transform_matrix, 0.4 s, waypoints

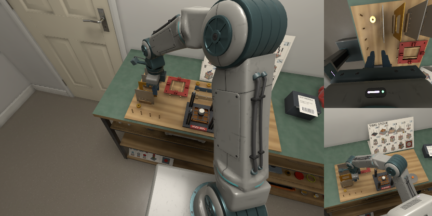R 476 288 156, 0 0 -100, 100 -4 0, 20. Camera -5 164 709, 57 11 -81, 19 -98 0
matrix: 0.045 0.999 -0.002 0.476 0.999 -0.045 -0.001 0.288 -0.001 -0.002 -1.000 0.156; gripper: 0.020

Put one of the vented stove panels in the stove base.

matrix: 0.045 0.999 0.002 0.500 0.999 -0.045 0.003 0.354 0.003 0.001 -1.000 0.143
